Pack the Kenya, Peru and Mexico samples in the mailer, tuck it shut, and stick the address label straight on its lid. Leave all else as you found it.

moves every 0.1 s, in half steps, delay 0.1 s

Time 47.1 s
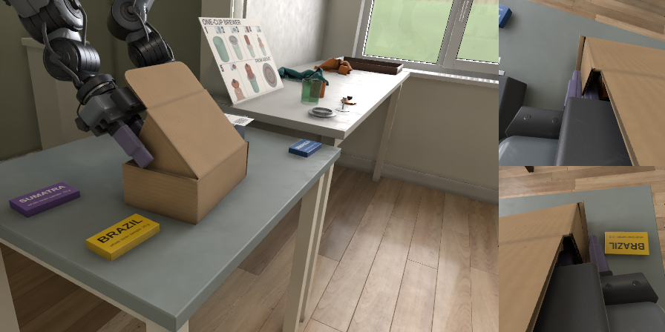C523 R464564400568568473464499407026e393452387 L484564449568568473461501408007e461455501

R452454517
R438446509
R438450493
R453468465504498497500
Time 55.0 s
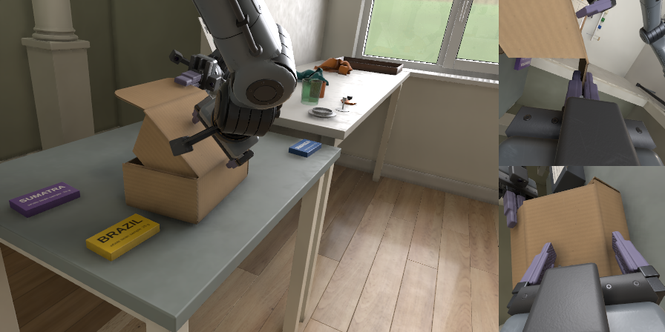C523 R489559417478552583566571474094e473461328 L467542445472501404511401496007e508458524

L503522499476500444500
L503522499479500443500
L504520497480500446500
L506518497480500450500
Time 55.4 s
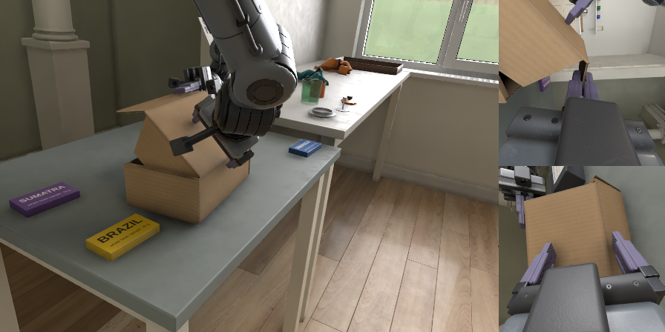C523 R489559417478552583566571474094e473461328 L468546445472497404469406513007e507463517

L506514497482500458500
L505510496488500468500
L501506498494500483500
L500502500499500497500
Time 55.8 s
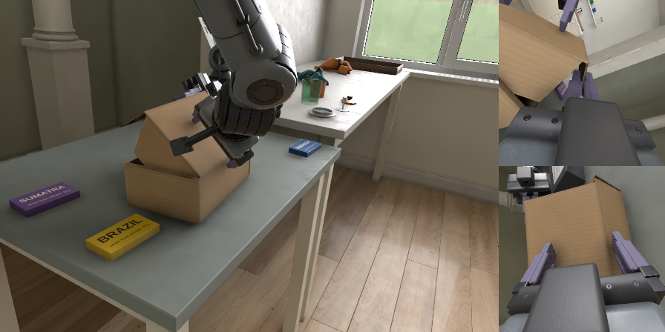C523 R489559417478552583566571474094e473461328 L469549444470494405448417521007e506465512

L498496499506498515500
L495490502513498530500
L492484502518500542500
L494480503520500550500
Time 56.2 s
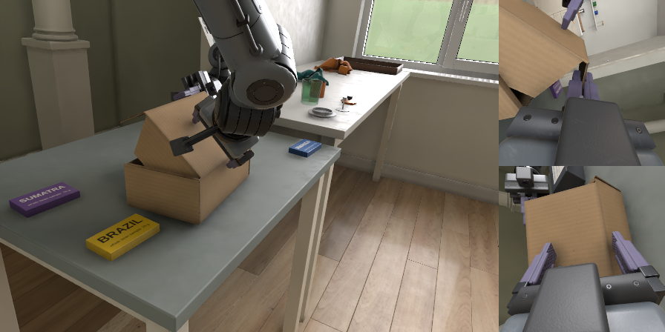C523 R489559417478552583566571474094e473461328 L468547444472497404467407513007e507463516

L496478503519500552500
L496480503519500549500
L499484502516500541500e510486524
L499488502511500529523e509490516
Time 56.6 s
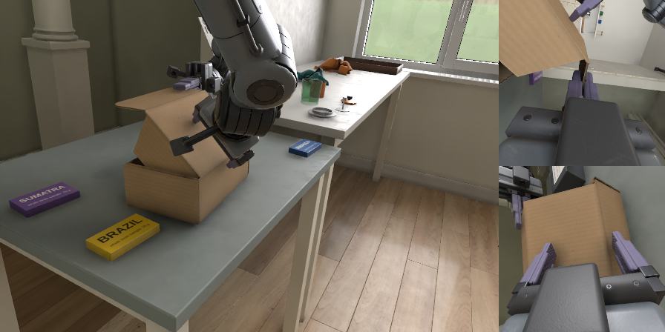C523 R489559417478552583566571474094e473461328 L467542445473501404503400498007e508459523

L500492500505500516500
hold
hold
hold
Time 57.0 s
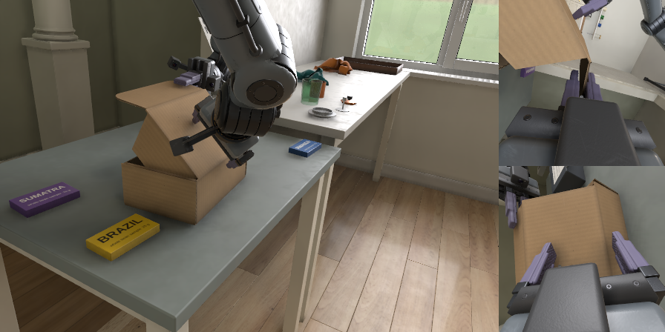C523 R489559417478552583566571474094e473461328 L467541445473501404511401496028e508458524

hold
L502500505
L509500530
L515500556
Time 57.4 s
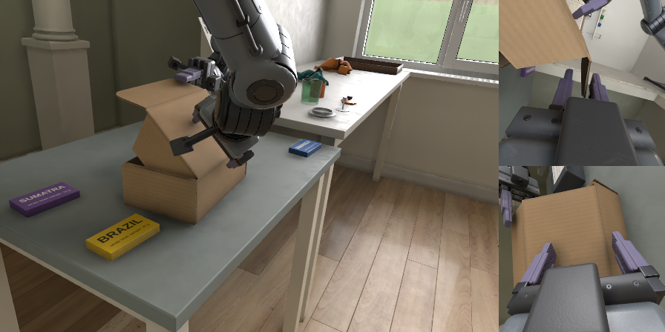C523 R489559417478552583566571474094e473461328 L468541447473501404510401496030e508458525

L517500564
L516500554
L510498531500500500500
hold
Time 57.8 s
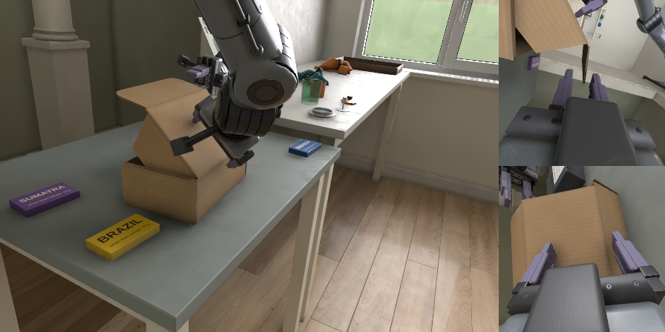C523 R489559417477552583566571474094e473461328 L471541459473501404510401496030e510455528

L500500500
hold
L500496500501500498493
R495504502 L504474502507498483500
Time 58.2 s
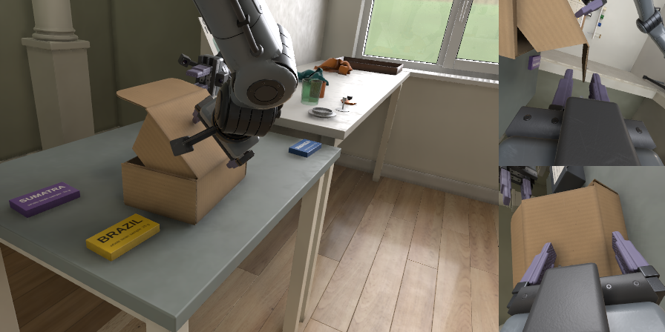C523 R489559417478552583566571474094e473461328 L471541459473501404510401496030e510454529

R492508502 L504452500511494467486
R490510506 L492454489516492454500
R490508506 L479468468518490446487
L468486450519490444500
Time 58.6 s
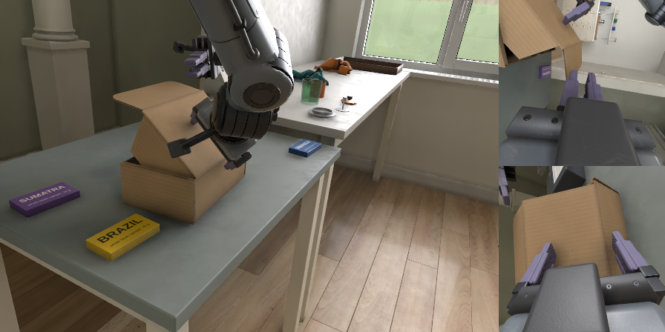C523 R488560418477551583566571474094e473462329 L469532455482520404477404484010e510442540

R496504500 L459500441520490443497
L457504437520490443500
L455504441521490445495e428518474
L461506447519490449500
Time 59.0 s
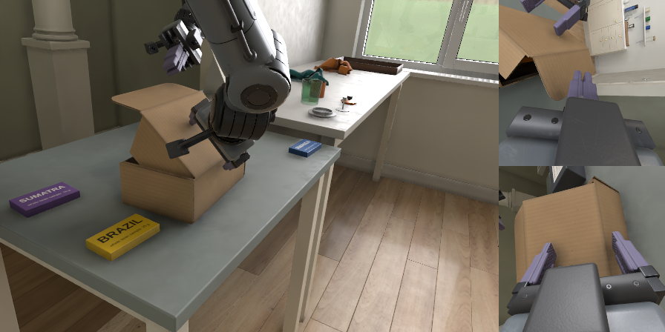C523 R488561418477551583565571474094e473462329 L460533442502539408441426467000e496444538

R498502499498498499500 L468514450516492454500
L472528455513494464500
L476540461509494475500
L484542475504496484500
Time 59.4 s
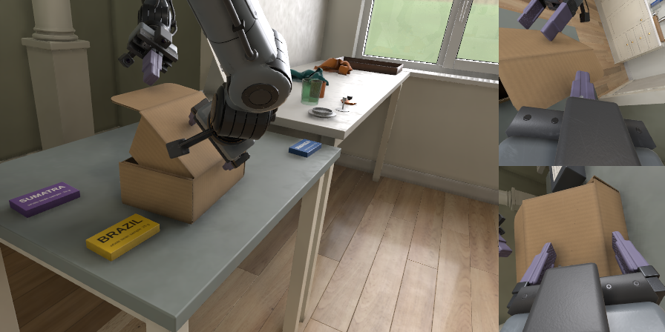C523 R488561418477552582566571474094e473461329 L454538432519545413425449458000e480450527

R500502500 L491542491
L501542498499500497500
L505540498499500497500
L511540497500500496500
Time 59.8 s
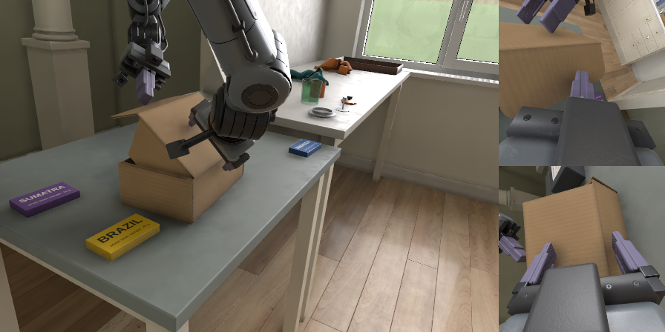C523 R487561418477552582566571474094e473462330 L453547431521544413423452457000e476454519

L515538494498500495500
L521536491498500492500
L526534489498500492500
L532528488497500489500
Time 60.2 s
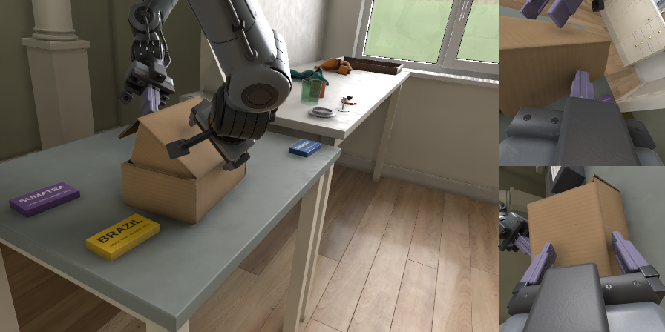C523 R488561418477552582566570474094e473461329 L457555429523541412421455458000e475458511

L532522488497500489500
L524514490
R497502501 L512508495499500497500
R497508501 L503512499499500497500
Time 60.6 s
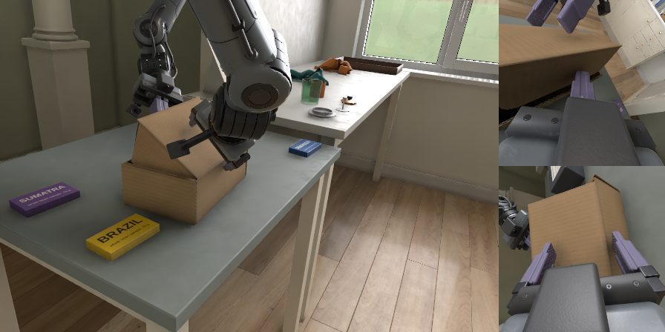C523 R488561418477552582566570474094e473461329 L461558428525537411418459460000e475460506

R497516501 L500520500500498496500
R496520503 L500522500500498496500
R494518503 L497520501499500497500
R494514503 L500514500
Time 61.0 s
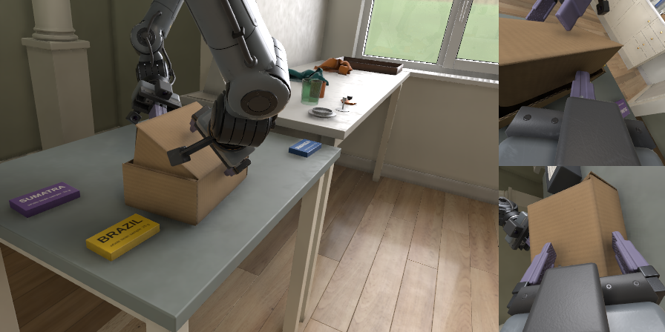C523 R488564417478552582567570474094e474463332 L460562428526536410417461460000e472462499

hold
hold
R494500503
L499498502
L490488518
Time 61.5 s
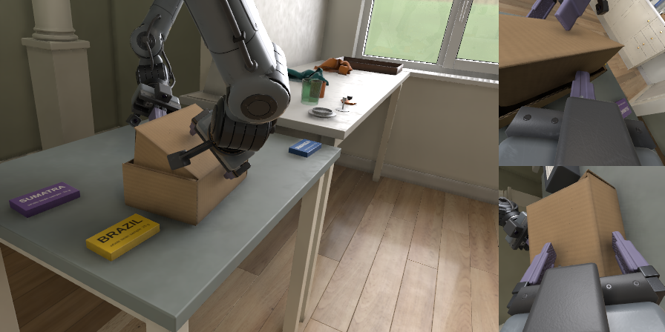C523 R488565417478552582567570474094e474463333 L460563428526536410417461460000e472462498

R494502503 L481476535
R496512503 L479472543
R502520501 L480474537
R500526500 L488484518
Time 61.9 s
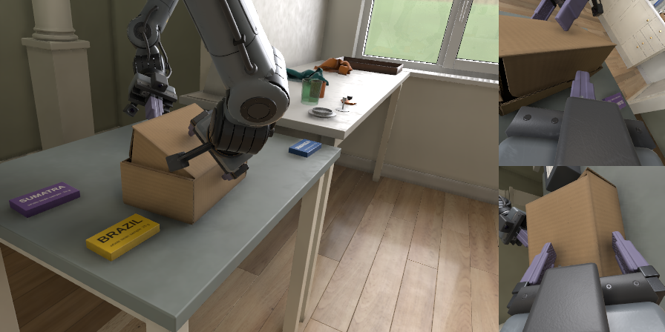C523 R488567418477551583566571474094e475464336 L456557436526536411417461460000e471458506

R500528500 L494496506
R498528499
R497528501
R500530500
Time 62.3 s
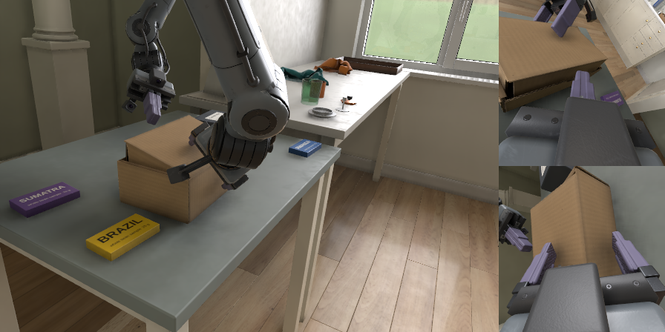C523 R487572418476551583565571475094e476466342 L455557437526536411417461460000e470458507

R503526499
R503516499
hold
hold
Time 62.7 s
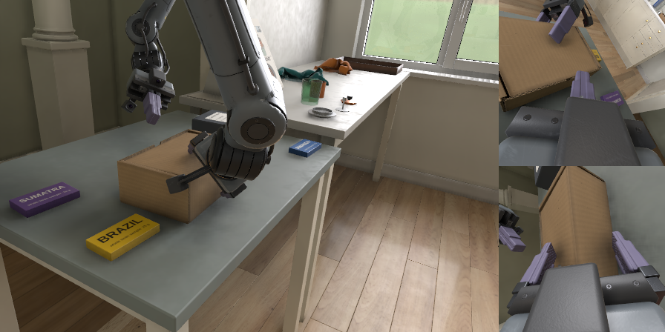C523 R487575418476551583565571475094e478466347 L455557437526536411417461460000e470458506

hold
R512476495 L524500518502512505510
R519446490496500498492 L548500538505524512500
R524426490491498495500 L569502556506534515500
R513418489482496490473 L573500563506540519514e658486582
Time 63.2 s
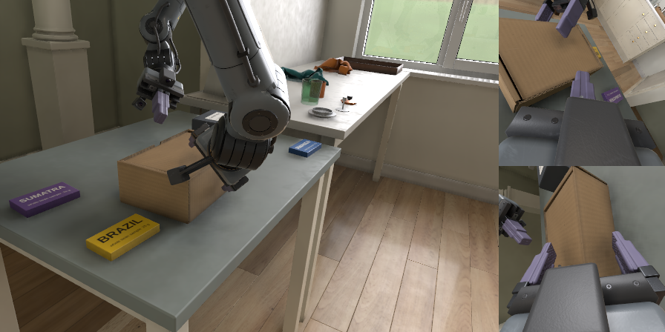C523 R490567417477553581566570473094e475463333 L462557442513539409415457469000e488457522

R497426485467492484500 L575500566507542520500
R483440486456486480460 L577498567509542521513
R462458486452486478470 L576498569509544521500
R448474483452486478465 L577498572506544522506
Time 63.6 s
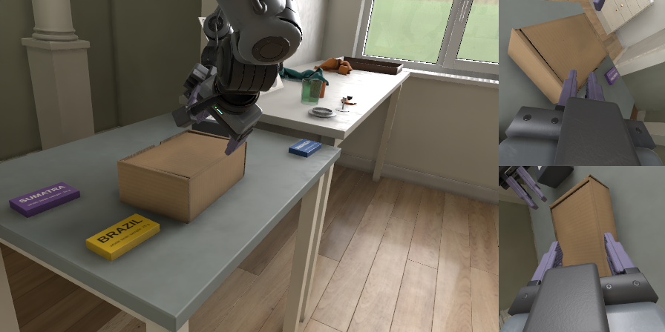C523 R488552413480576562576552462056e470455317 L479557456478544413417445493019e521450532

R445486479450486479500 L577498572506546522500
R452494480450486479476 L577500572508548523506
R453498481450486479500 L575502571509550525500
R450500479452486480486 L570502568511552526505
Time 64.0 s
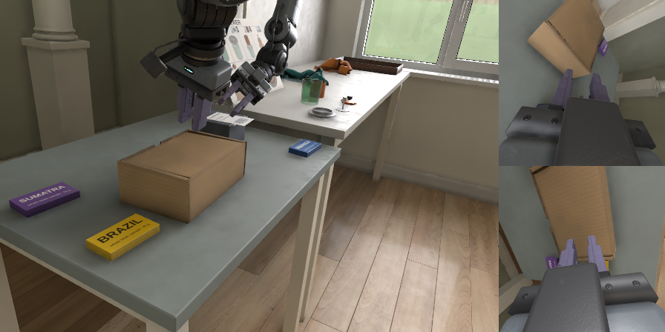C523 R476549409489596527587522456010e469457320 L496556473443542430429431516031e544446527

R454502484461490483500 L565504561520548522500
R467502489473492487500 L560508556529544518504
R481502494485494494500 L551512549535542515500
R493502496494498499500 L541514538536540513500
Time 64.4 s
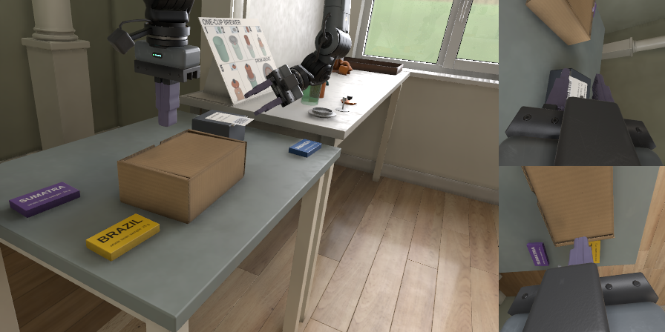C523 R468549406500600501591501459000e468461326 L509557487417540461449417524040e560448509

L527512526531532510500
L515508515522524505500
L505506507512514502500
L502504501504506502503
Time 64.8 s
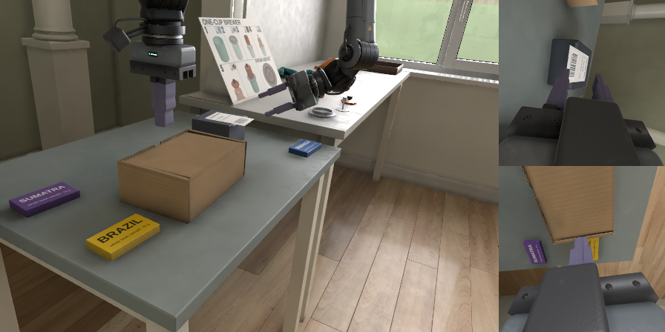C523 R467549405500600500591500460000e467462327 L514559492409540488458410516040e562452495

hold
hold
hold
hold
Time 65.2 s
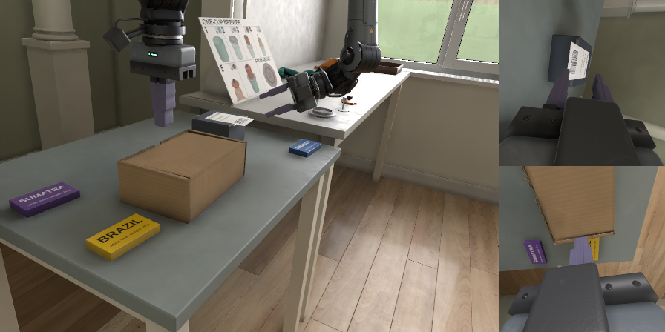C523 R467549405500600500591500460000e467462327 L514560492409539490459410516043e562453494

hold
hold
L493524501e485516485
L481544501500498500500e464536471
L467538498e460534481
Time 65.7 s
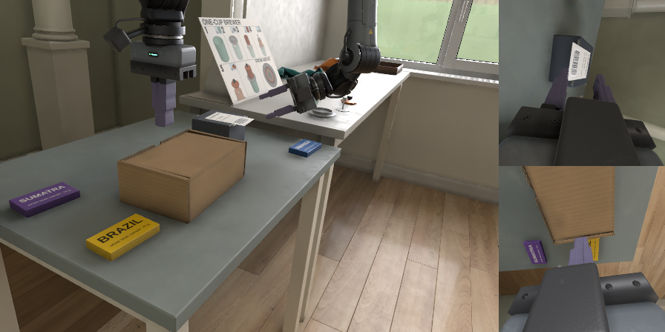C523 R468549405500600500591500460000e467462327 L513563493409539489459410516043e558457491

L461522497e474518497
L461510497501500498500e488506509
L463502496
L477500496
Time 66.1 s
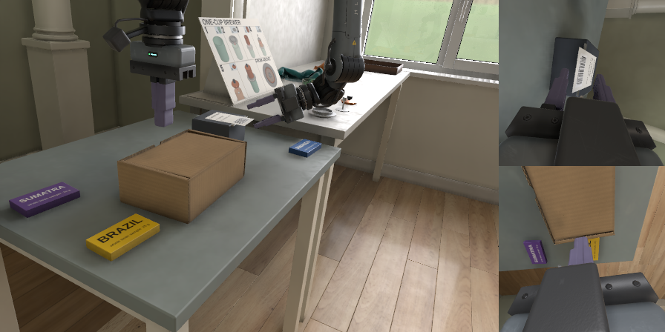C523 R467549405500600500591500460000e467462327 L505568492409540489459410515043e554459491

hold
L500500500
L502500501500500500460
L500500500500500500460
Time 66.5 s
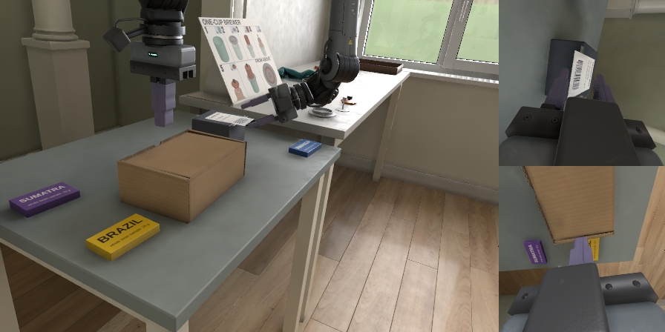C523 R467549405500600500591500460000e467462327 L503568491409540489459410515043e554459492

L500500500500500500460
hold
L500500500500500500460
hold
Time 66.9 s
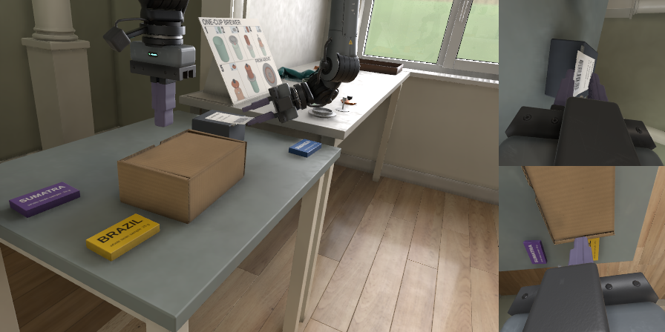C523 R467549405500600500591500460000e467462327 L503568491409540489459410515012e554459492

hold
hold
hold
hold
L503474499
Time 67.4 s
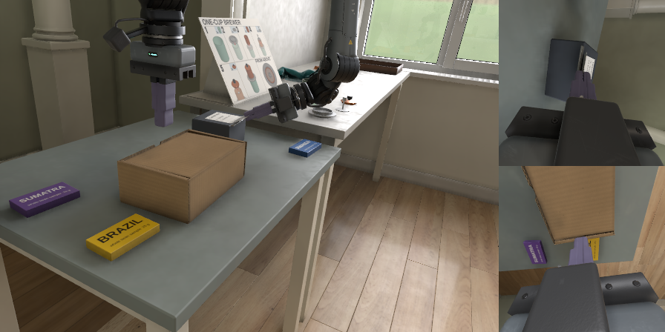C523 R467549405500600500591500460000e467462327 L503568491409540489459410515000e554459492

L505446498501500503500
L505422496506500515500
L497412489509496525500
L480438462505474523500
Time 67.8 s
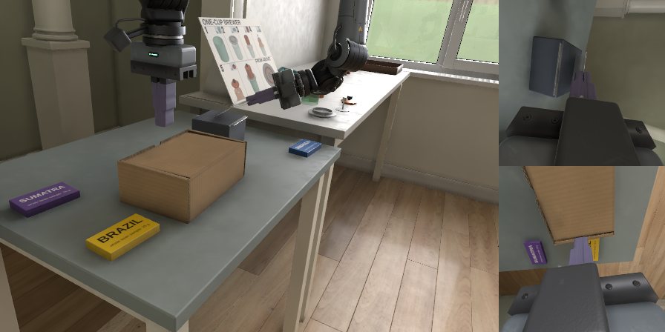C523 R468549405500600500591500460000e467462327 L503552490406531490468406512000e563450498

L468470437500452516500
L459490425498444512500
L461502417497440510500
L463506414496438507500
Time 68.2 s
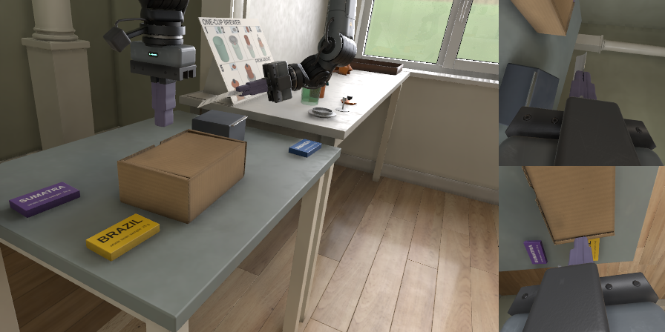C523 R468549405500600500592500460000e467462327 L495549474414522453475403501000e553452511

L464506416497436505500
L466508417499436506500
L467508418499438506500
R500500500 L469508419497436505500
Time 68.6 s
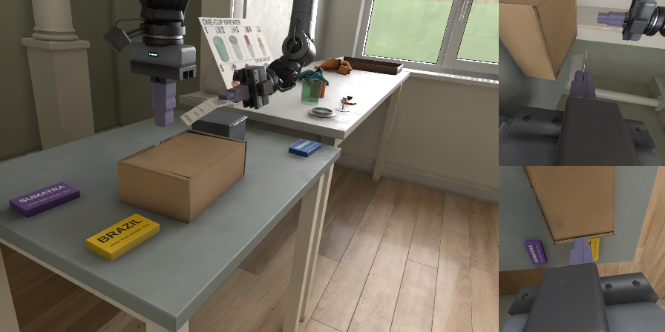C523 R467549405500600500591500460000e467462327 L488550455444517419481402493000e532456522

L470508422497436505500
L469508428498438508500
L471508432499440506500
L476506444500450504500
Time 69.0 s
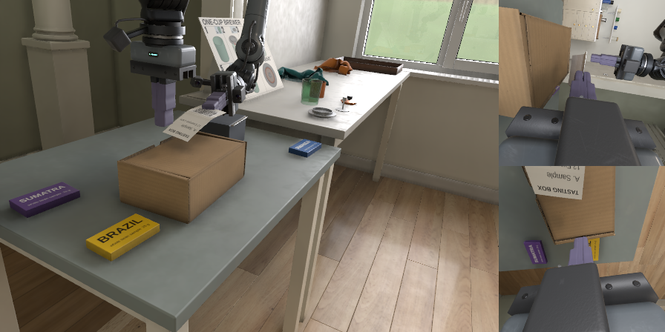C523 R468549405500600500591500460000e467462327 L481552438485513402490401488000e504460521

L483504461500462504500
L493504480499478502500
hold
hold
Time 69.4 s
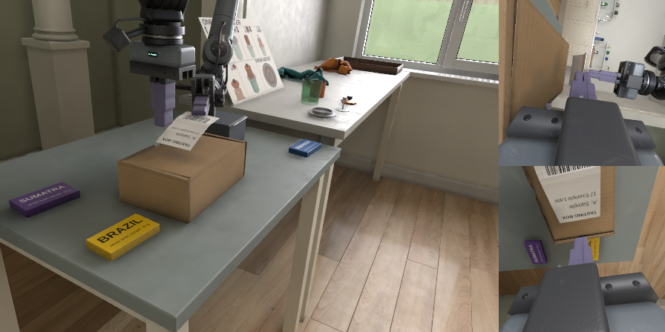C523 R467549405500600500591500460000e467462327 L479552433502512401494401488000e492461516

hold
L495520504515500494500
R501504503 L495540509527500488500
R508526523505500498500 L498540508530498487500
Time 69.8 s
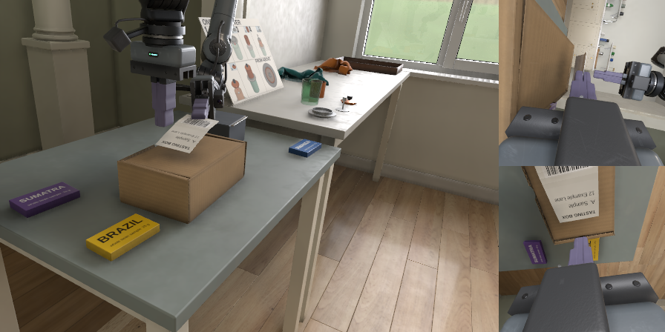C523 R468550405500600500591500460000e467462327 L479557434503522403490403477000e491460517

R515550543511500497500 L500534504529498489500
R521558546510500494500 L500530504526500489500e492492510
R517556544510500494500 L501524503522500489500e498494508
R512548527509500496500 L500512500513500493500e495496504
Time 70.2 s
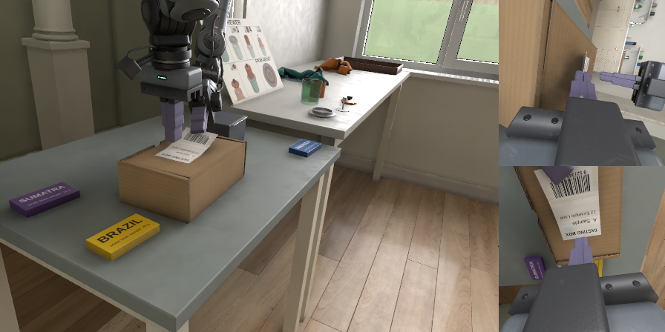C523 R471562415503600507592500460000e476463334 L479564435506541409482411459000e488459519

R505540512
R503530504
R501520503
Re493502501
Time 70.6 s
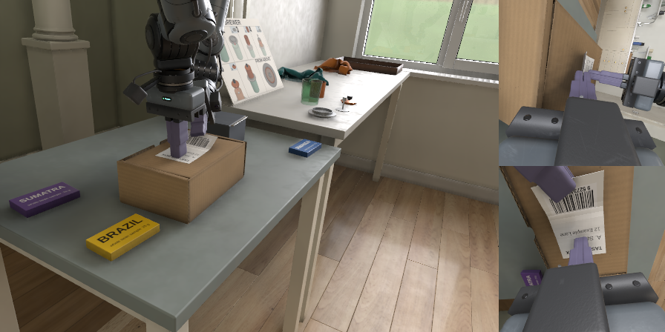C523 R472568417504600509592500460000e477464338 L479564434507542410481412457000e488458519

hold
hold
L498496499502500501515
R500508500 L497494496
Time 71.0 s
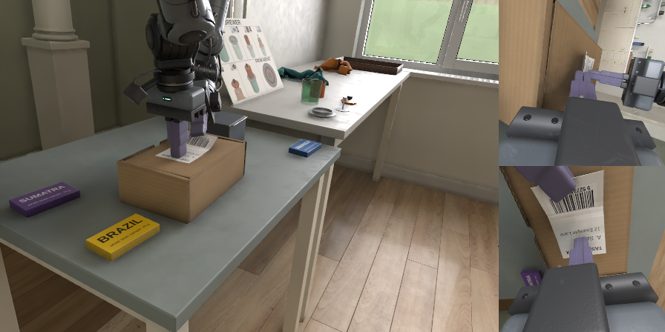C523 R472568417504600509592500460000e476464337 L479564434507542410481412457000e488458520

L497496496
L500496500
L505494512
L514494528
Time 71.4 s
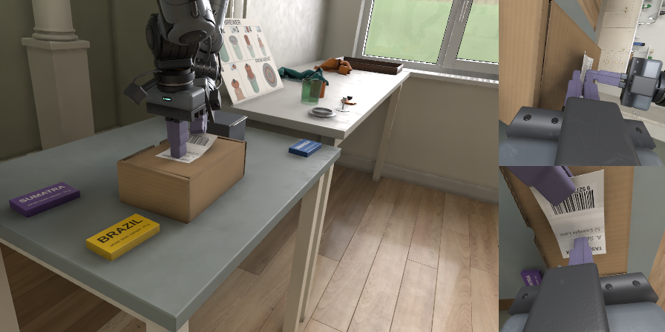C523 R472568417504600509592500460000e476464338 L479563435507543410481412457015e488457521

L517492539
R500504500 L517486539
R501492503503500499500 L521474546
R504478509504500497500 L525462555500500500540
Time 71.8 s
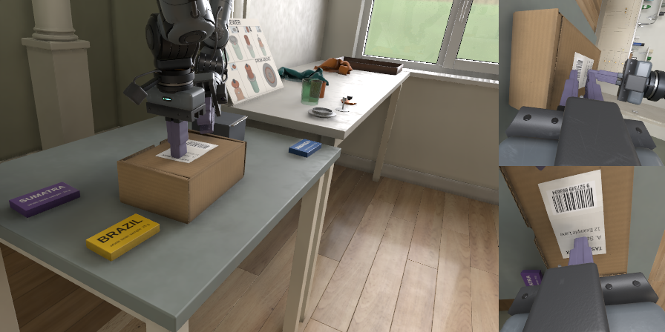C523 R472567417504599510592500460000e476464337 L483559444507543410481412457015e490452528

R515476531509500496500 L528446561498500499540
R523488549515500494500 L527438563498500499540
R517506539512500495500 L524444552500500500540
R506518517 L516458536500500500540
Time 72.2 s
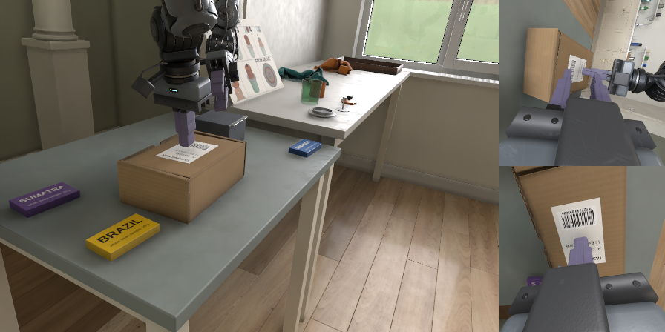C523 R476565425508598517591500460000e478464339 L489547457507543410481412456048e495440541

R501520503e486508508 L507478516497500501532
R500518500e480510503 L504494505
hold
hold
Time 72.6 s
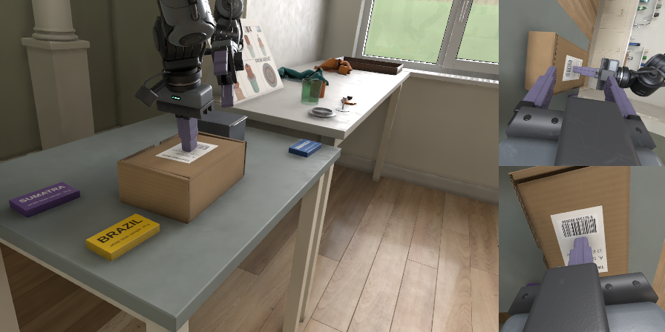C523 R476568425508598518591500460000e475465340 L490544459506542410481412457080e496437543

R499492502
R504478509503500499500
R515478531506500497500
R524490547507500495500
